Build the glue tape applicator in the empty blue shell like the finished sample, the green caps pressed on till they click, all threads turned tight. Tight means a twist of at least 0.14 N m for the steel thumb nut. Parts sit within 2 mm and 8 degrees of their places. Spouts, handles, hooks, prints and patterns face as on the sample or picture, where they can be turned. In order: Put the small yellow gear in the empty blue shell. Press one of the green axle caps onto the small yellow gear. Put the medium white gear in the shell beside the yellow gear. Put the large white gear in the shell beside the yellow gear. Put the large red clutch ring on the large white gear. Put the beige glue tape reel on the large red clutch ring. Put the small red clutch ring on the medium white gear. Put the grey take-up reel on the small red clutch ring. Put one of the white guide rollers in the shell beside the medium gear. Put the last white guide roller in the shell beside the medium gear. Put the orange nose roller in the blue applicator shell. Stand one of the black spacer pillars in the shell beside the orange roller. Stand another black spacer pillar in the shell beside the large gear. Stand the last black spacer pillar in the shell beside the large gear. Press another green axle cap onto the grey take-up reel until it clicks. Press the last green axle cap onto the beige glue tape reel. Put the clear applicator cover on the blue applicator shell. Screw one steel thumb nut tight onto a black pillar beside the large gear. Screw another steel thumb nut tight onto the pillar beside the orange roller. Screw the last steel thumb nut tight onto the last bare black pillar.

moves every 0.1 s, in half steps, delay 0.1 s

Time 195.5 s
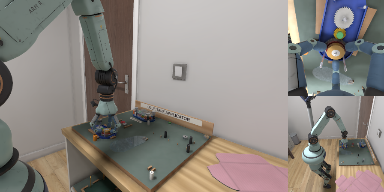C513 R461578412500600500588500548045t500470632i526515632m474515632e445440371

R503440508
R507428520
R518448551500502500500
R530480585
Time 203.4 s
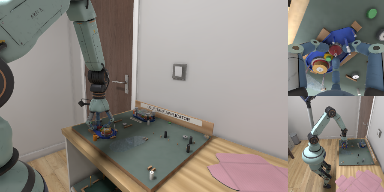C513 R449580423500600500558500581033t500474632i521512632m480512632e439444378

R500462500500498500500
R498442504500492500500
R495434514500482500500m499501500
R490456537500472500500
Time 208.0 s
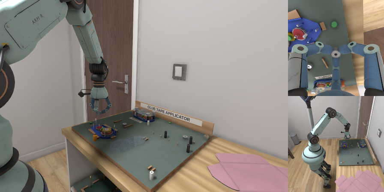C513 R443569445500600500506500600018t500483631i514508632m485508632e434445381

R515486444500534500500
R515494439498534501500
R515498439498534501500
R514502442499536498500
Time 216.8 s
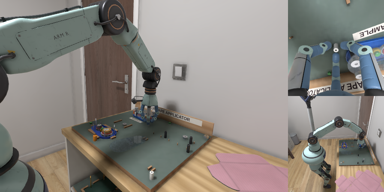C513 R510577442500600500509500600024t500480647i517510647m483510646e467468383

hold
Rt500506500i495498500m504498500
hold
Rt500506500i495497500m504498500
Rt500506500i495497500m504498500
Rt500506500i495497500m504498500
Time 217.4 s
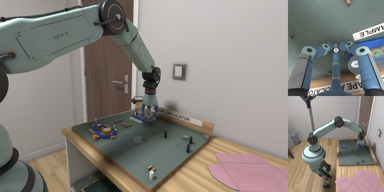C513 R510577442500600500509500600014t500486647i513508647m487508646e467468383

Rt500506500i495497500m504498500
Rt500502499i498498499m501499499
Rt500505496i493496495m506496496
Rt500509494i488493492m511493493
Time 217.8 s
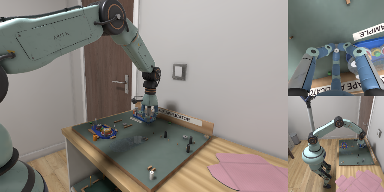C513 R510577442500600500509500600009t500489648i511506648m488507647e467467383

Rt500512494i486492491m514492492
hold
Rt500510495
hold
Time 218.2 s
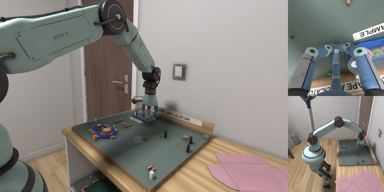C513 R510577442500600500509500600006t500491646i509506646m489507646e467468383

hold
R500488500
R500472500
R500450500
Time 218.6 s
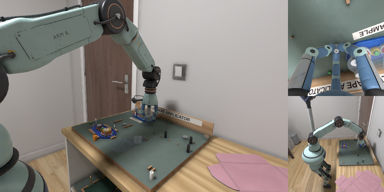C513 R510574442500600500509500600006t500491646i509506646m489507646e467466382

R497432500
R484422495500496500500
R466422491500490500500
R438450481500488500500
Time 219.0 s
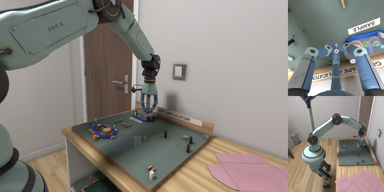C513 R507560442500600500507500600006t500491646i509506646m489507646e464459379

R413482473500488500500
R402498468498488501500
R401500471498486501500
R404500472500486500500
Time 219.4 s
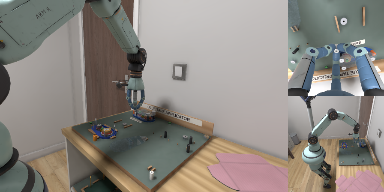C513 R486556435500600500496500600006t500491646i509506646m489507646e452444372

R403498470500486500500
R402498468498488501500
R403500470498488501500
R403500470500486503500
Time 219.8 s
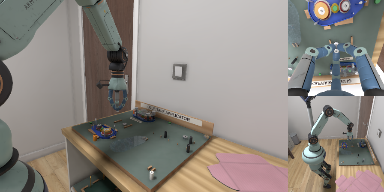C513 R464556429501600500486500599006t500491646i509506646m489507646e442436368

R404500472500486503500
R407508472498488501500
R419518475500488500500
R448534484500488500500
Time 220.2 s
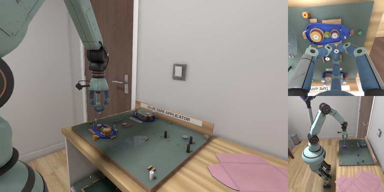C513 R444558423501600500476500597006t500491646i509506646m489507646e433432365

R477548492498490501500
R493548498500494503500
R500538500
R502520499
